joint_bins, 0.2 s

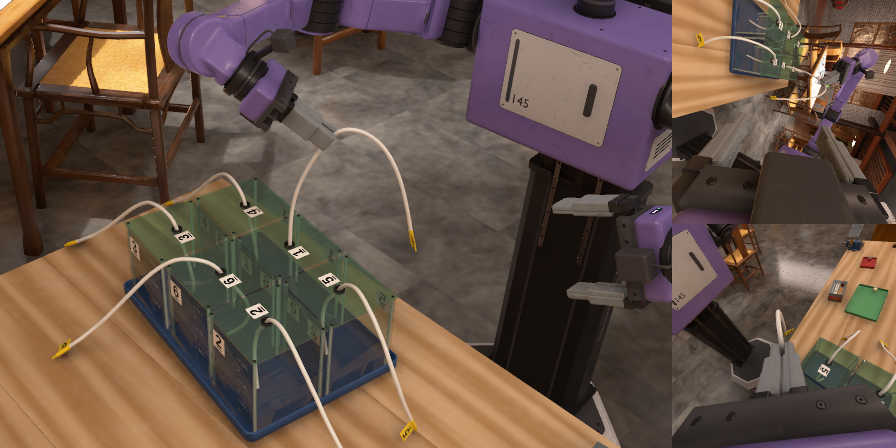R joints 103 30 85 50 104 133 -139, 559 -134 336, -44 69 -57, 84 54 0, 5. L joints 132 48 37 68 38 -103 24, 566 260 354, -4 -90 -44, -9 -44 89, 94. Torso joints 728. Camera 1385 564 966, -63 -51 -59, -66 75 5

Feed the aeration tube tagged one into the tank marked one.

128 128 128 128 128 128 128 16 128 128 128 128 128 128 128 255 128
